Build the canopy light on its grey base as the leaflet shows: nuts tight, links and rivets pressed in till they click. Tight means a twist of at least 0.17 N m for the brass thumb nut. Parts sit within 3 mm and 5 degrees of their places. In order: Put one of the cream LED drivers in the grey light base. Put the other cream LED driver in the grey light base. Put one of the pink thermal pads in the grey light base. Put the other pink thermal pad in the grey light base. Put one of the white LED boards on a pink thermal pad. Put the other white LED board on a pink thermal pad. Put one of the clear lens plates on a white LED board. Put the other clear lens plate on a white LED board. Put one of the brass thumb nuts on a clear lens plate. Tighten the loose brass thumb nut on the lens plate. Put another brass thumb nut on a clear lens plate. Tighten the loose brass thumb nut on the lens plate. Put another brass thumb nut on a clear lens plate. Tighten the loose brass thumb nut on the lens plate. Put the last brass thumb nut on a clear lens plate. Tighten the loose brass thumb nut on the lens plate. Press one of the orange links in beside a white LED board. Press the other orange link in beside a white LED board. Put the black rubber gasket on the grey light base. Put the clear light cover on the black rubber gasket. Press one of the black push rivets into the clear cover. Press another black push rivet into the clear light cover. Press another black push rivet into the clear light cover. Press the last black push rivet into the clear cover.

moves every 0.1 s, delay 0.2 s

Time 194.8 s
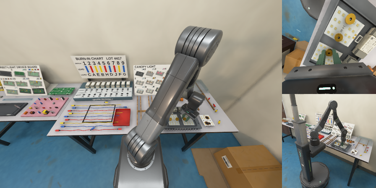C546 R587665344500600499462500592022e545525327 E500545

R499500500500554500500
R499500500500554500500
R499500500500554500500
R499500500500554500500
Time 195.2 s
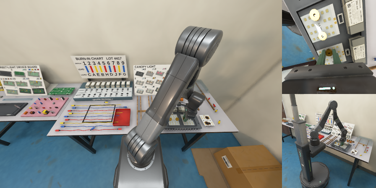C546 R587665344499600500543500590022e545525327 E500545

R499500500500554500500
R499500500500554500500
R499500500500554500500
R499500500500555500500
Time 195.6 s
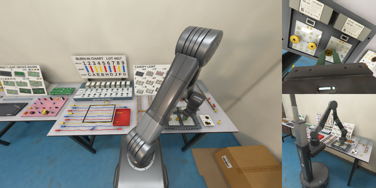C546 R587665344499600500596500529022e545525327 E500545

R499500499500555500500
R499500499500550500510
R499500500500530500509
R499500500500510500500
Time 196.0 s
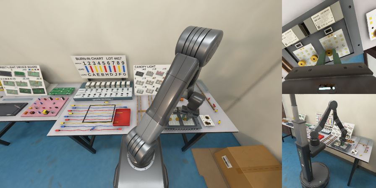C546 R587665344500600501586500450022e545525326 E500545

hold
R499499499500496500500
R499499499500477500500
R499499499500456500500
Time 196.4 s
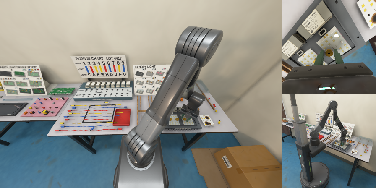C546 R587665344500600500583501444031e545525327 E500545

R499499500500447500500
R499499500500446500500
R499500500500446500500
R499500499500446500500
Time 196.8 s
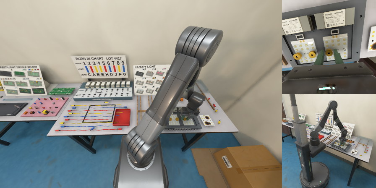C546 R586665344499600500599501515031e545525327 E500545

R499499499500446500500
R499499499501446500500
R499500500500446500500
R500500500500446500500
